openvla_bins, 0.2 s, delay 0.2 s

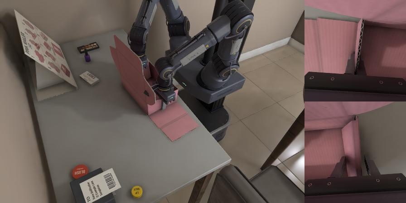R -80 -132 1160, -8 73 68, -56 -60 57, 45. L 48 22 1044, -1 68 74, -57 -61 55, 3. Base. Camera 800, 1 -67 -74

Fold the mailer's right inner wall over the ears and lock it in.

127 126 128 128 129 127 33 128 128 128 128 128 128 0 128 128 128
